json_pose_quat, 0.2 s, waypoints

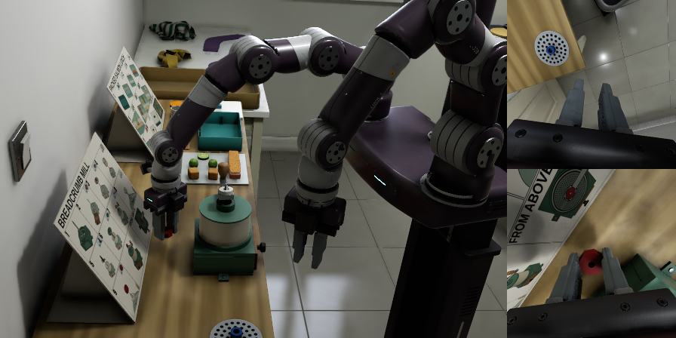R 569 -159 54, 1 0 -100, -85 -52 -1, 30. L 396 248 251, -1 0 -100, -71 70 1, 23. Base. Camera 788 969 869, -31 -82 -48, -94 32 7
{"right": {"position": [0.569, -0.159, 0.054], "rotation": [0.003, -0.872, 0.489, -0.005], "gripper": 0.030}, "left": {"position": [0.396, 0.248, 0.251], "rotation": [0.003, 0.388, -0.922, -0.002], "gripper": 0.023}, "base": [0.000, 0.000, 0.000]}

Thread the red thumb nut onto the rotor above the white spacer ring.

{"right": {"position": [0.568, -0.159, 0.105], "rotation": [0.002, -0.908, 0.419, 0.000], "gripper": 0.000}, "left": {"position": [0.396, 0.249, 0.251]}}
